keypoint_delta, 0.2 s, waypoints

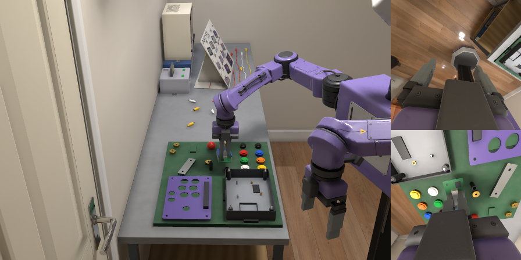R 89 887 1403, -1 100 0, -100 -1 4, 13. L 267 675 780, 0 100 0, -32 0 95, 94. Base. Camera 982, -1 49 87, 100 2 0

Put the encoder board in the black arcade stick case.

R554503434489500500514501499 L500500500500500500500500500 B500500500
